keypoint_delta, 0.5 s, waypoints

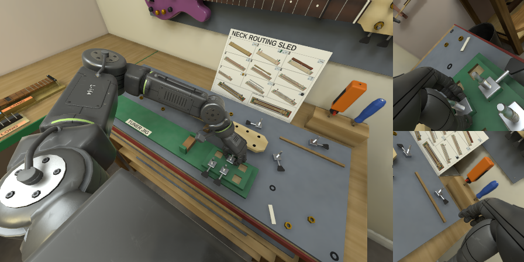R 489 356 116, 0 100 0, 18 0 98, 81, tips 13 -10 103, 18 89 104, 3 90 105, -11 90 102, -24 88 86. L 121 488 255, 1 100 1, -82 1 58, 20, tips 12 -22 104, 20 -55 105, 5 -55 105, -8 -35 48, -18 -35 43. Base. Head 33 52. Camera 538, 0 79 61, 100 0 0

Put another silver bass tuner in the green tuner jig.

R500500500t500500500 L500500500497501502504501497t500502500i500498500m500498500r500500500l501501501 B500500500
